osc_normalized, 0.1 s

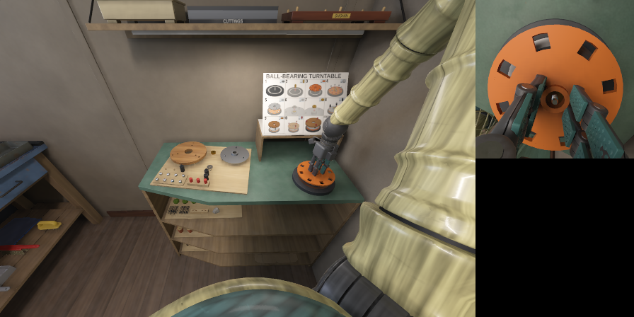R 465 -644 79, 0 0 -100, -17 -99 0, 33. Camera 126 -40 614, 69 -36 -63, -46 -89 0

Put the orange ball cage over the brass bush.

[0.000, -0.001, -0.018, 0.000, 0.000, 0.000, 1.00]
